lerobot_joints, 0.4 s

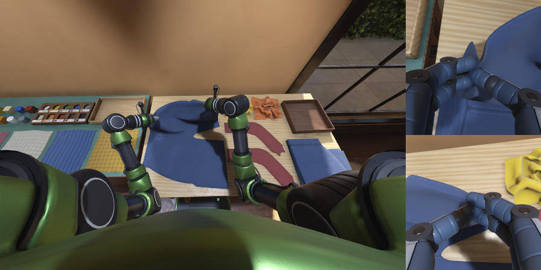R joints -16 8 128 29 -87 102, 572 -49 1012, 67 1 -74, 1 -100 0, 0, tips 0 0 139, 12 1 143, -12 4 144. L joints 23 -1 127 53 -98 73, 537 280 945, 67 1 -74, 1 -100 0, 0, tips 0 5 140, 12 -6 144, -12 -7 144. Torso joints 578. Base. Head 0 62. Camera 97 1 1565, 47 0 -88, 0 -100 0
{"right_j1.pos": -16.2, "right_j2.pos": 8.4, "right_j3.pos": 128.3, "right_j4.pos": 28.8, "right_j5.pos": -87.1, "right_j6.pos": 101.6, "right_grip.pos": 0, "right_thumb_x.pos": 0.0, "right_thumb_y.pos": -0.1, "right_thumb_z.pos": 139.3, "right_index_x.pos": 11.5, "right_index_y.pos": 0.9, "right_index_z.pos": 142.9, "right_middle_x.pos": -11.5, "right_middle_y.pos": 4.2, "right_middle_z.pos": 144.4, "left_j1.pos": 22.7, "left_j2.pos": -1.2, "left_j3.pos": 126.6, "left_j4.pos": 52.8, "left_j5.pos": -98.0, "left_j6.pos": 73.5, "left_grip.pos": 0, "left_thumb_x.pos": 0.0, "left_thumb_y.pos": 4.9, "left_thumb_z.pos": 140.2, "left_index_x.pos": 11.5, "left_index_y.pos": -6.1, "left_index_z.pos": 143.7, "left_middle_x.pos": -11.5, "left_middle_y.pos": -6.6, "left_middle_z.pos": 144.2, "t1.pos": 578.0, "forward.pos": 0.0, "left.pos": 0.0, "turn_left.pos": 0.0, "pan.pos": -0.1, "tilt.pos": 62.0}

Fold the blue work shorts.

{"right_j1.pos": -16.9, "right_j2.pos": 6.8, "right_j3.pos": 130.5, "right_j4.pos": 28.2, "right_j5.pos": -87.1, "right_j6.pos": 101.9, "right_grip.pos": 0, "right_thumb_x.pos": 0.0, "right_thumb_y.pos": 17.8, "right_thumb_z.pos": 127.4, "right_index_x.pos": 11.5, "right_index_y.pos": -14.6, "right_index_z.pos": 134.2, "right_middle_x.pos": -11.5, "right_middle_y.pos": -15.6, "right_middle_z.pos": 133.3, "left_j1.pos": 23.4, "left_j2.pos": -2.7, "left_j3.pos": 127.9, "left_j4.pos": 53.4, "left_j5.pos": -97.5, "left_j6.pos": 72.4, "left_grip.pos": 0, "left_thumb_x.pos": 0.0, "left_thumb_y.pos": -14.2, "left_thumb_z.pos": 128.5, "left_index_x.pos": 11.5, "left_index_y.pos": 11.2, "left_index_z.pos": 134.6, "left_middle_x.pos": -11.5, "left_middle_y.pos": 12.4, "left_middle_z.pos": 134.1, "t1.pos": 578.1, "forward.pos": 0.0, "left.pos": -0.2, "turn_left.pos": 0.0, "pan.pos": -0.1, "tilt.pos": 62.0}
